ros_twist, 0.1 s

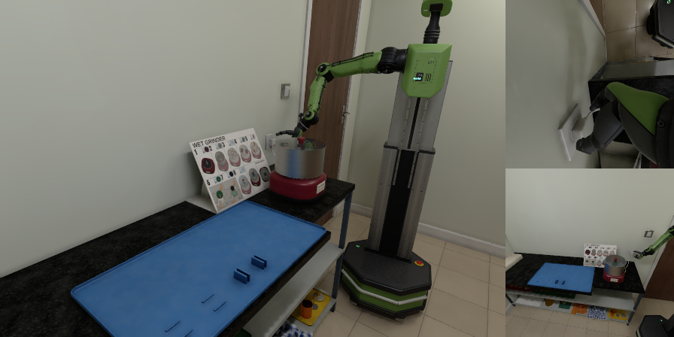R 254 -661 155, 58 -79 -20, -22 9 -97, 42, tips 15 8 125, 15 86 126, 7 44 74, -10 41 65. Base. Camera 1826 -1 569, -84 -44 -33, -47 88 3

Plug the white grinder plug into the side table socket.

twist: {linear: {x: -0.082, y: 0.147, z: 0.038}, angular: {x: -0.14, y: 0.17, z: -0.17}}
gripper: {position: 0.042}
thumb: {thumb_x: 0.000, thumb_y: 0.000, thumb_z: 0.000}
index: {index_x: 0.000, index_y: 0.000, index_z: 0.000}
middle: {middle_x: 0.000, middle_y: 0.000, middle_z: 0.000}
ring: {ring_x: 0.000, ring_y: 0.000, ring_z: 0.000}
cmd_vel: {linear: {x: 0.000, y: 0.000}, angular: {z: 0.00}}
